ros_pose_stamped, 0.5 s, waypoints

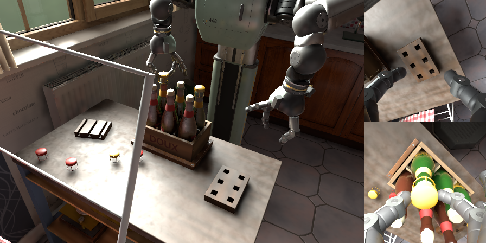R 431 -113 277, -3 2 -100, -72 69 4, 32, tips 0 -26 145, 23 78 145, 0 23 146, -23 78 145. L 538 335 252, -6 -9 -99, 55 83 -11, 51, tips 0 35 145, 23 -101 131, 0 -33 147, -23 -103 129. Base. Camera 1216 378 702, -73 -37 -57, -48 87 5
right_pose: {position: {x: 0.4306, y: -0.1130, z: 0.2774}, orientation: {x: 0.394, y: -0.919, z: -0.017, w: 0.010}}
right_gripper: {position: 0.0316}
right_thumb: {thumb_x: 0.0000, thumb_y: -0.0265, thumb_z: 0.1446}
right_index: {index_x: 0.0230, index_y: 0.0776, index_z: 0.1454}
right_middle: {middle_x: 0.0000, middle_y: 0.0228, middle_z: 0.1461}
right_ring: {ring_x: -0.0230, ring_y: 0.0781, ring_z: 0.1448}
left_pose: {position: {x: 0.5376, y: 0.3355, z: 0.2522}, orientation: {x: -0.289, y: -0.956, z: 0.053, w: 0.014}}
left_gripper: {position: 0.0508}
left_thumb: {thumb_x: 0.0000, thumb_y: 0.0351, thumb_z: 0.1452}
left_index: {index_x: 0.0230, index_y: -0.1010, index_z: 0.1306}
left_middle: {middle_x: 0.0000, middle_y: -0.0334, middle_z: 0.1469}
left_ring: {ring_x: -0.0230, ring_y: -0.1027, ring_z: 0.1289}
base: {forward: 0.0000, left: 0.0000, turn_left: 0.000}

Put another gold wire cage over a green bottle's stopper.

right_pose: {position: {x: 0.4302, y: -0.1131, z: 0.2689}, orientation: {x: 0.394, y: -0.919, z: -0.019, w: 0.007}}
right_gripper: {position: 0.0179}
right_thumb: {thumb_x: 0.0000, thumb_y: -0.0275, thumb_z: 0.1446}
right_index: {index_x: 0.0230, index_y: 0.0779, index_z: 0.1453}
right_middle: {middle_x: 0.0000, middle_y: 0.0218, middle_z: 0.1461}
right_ring: {ring_x: -0.0230, ring_y: 0.0777, ring_z: 0.1449}
left_pose: {position: {x: 0.5372, y: 0.3358, z: 0.2524}, orientation: {x: -0.289, y: -0.956, z: 0.052, w: 0.014}}
left_gripper: {position: 0.0512}
left_thumb: {thumb_x: 0.0000, thumb_y: 0.0352, thumb_z: 0.1451}
left_index: {index_x: 0.0230, index_y: -0.1029, index_z: 0.1288}
left_middle: {middle_x: 0.0000, middle_y: -0.0336, middle_z: 0.1469}
left_ring: {ring_x: -0.0230, ring_y: -0.1031, ring_z: 0.1285}
base: {forward: 0.0001, left: -0.0002, turn_left: 0.000}
